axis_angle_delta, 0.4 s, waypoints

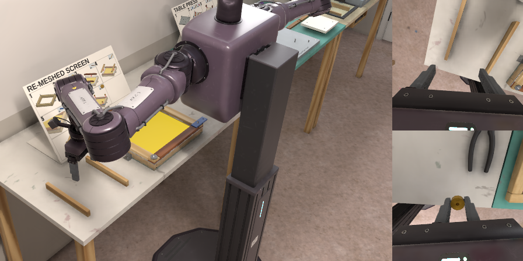R 228 -433 87, 1 0 -100, 15 -99 0, 27. L 267 387 167, 0 0 -100, 26 -97 0, 90. Base. Camera -576 1069 1131, 44 -66 -61, -80 -59 7

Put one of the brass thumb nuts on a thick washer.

right position: 0.4 10.1 0.3; rotation: -0.01 0.02 1.00 32.5; gripper: 0.0
left position: 0.1 0.0 0.0; rotation: -0.70 0.72 0.00 0.1
